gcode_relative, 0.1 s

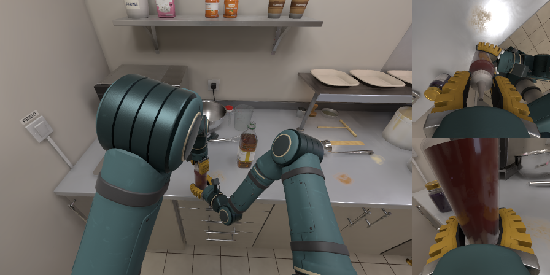R 534 51 63, 75 64 -17, 65 -76 0, 51. L 525 50 196, 1 -1 -100, -80 -61 0, 35. Camera 93 4 714, 76 3 -65, 4 -100 0

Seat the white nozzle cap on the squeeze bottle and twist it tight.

T1 G91 G1 X0.0 Y0.0 Z0.0 A0.0 B0.0 C0.0 S40.7
T2 G91 G1 X0.1 Y0.0 Z0.9 A0.0 B0.0 C0.0 S22.1
